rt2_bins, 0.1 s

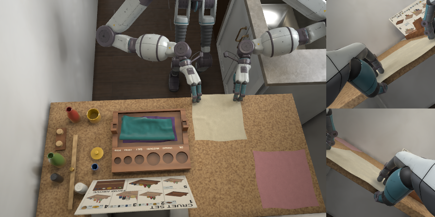R 616 -79 5, 59 12 -80, 79 12 60, 30, tips 21 33 153, 30 84 155, 6 83 155. L 611 141 4, 60 -8 -80, -79 11 -60, 28, tips 22 -33 153, 30 -82 154, 6 -82 154. Base. Camera 1214 -303 1214, -40 4 -91, 3 100 3

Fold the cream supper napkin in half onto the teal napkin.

0 127 128 128 128 128 128 209 128 128 128 128 127 128 128 127 128 127 128 128 128 128 128 209 128 128 128 128 130 128 128 130 128 128 128 128
